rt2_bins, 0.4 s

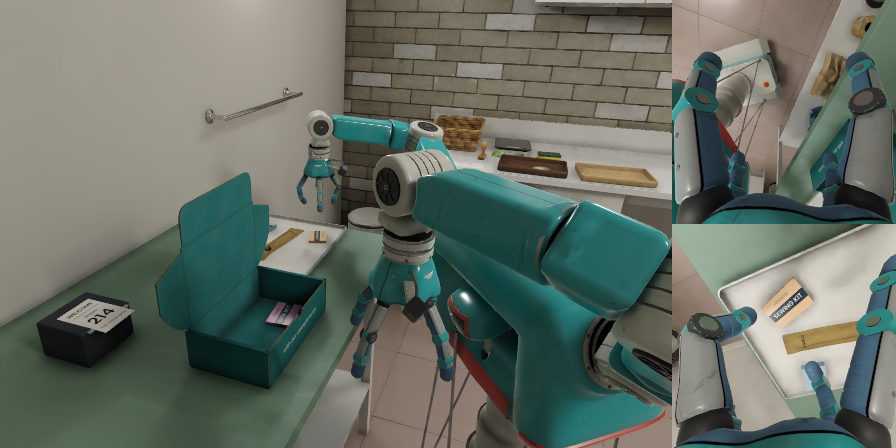R 279 -621 123, 0 -1 -100, 98 -18 0, 67, tips 0 -41 123, 93 0 111, 0 40 123, -95 0 109. L 350 170 225, 1 0 -100, 87 50 1, 126, tips 0 73 123, 73 0 123, 0 -73 123, -73 0 123. Base. Camera 557 637 605, -23 -89 -40, -97 25 2

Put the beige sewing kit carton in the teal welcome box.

0 130 130 101 129 127 124 119 128 128 128 128 128 128 128 128 128 128 128 128 128 128 128 128 128 128 0 128 128 128 128 128 128 128 128 128 128 128 128 128 128 128
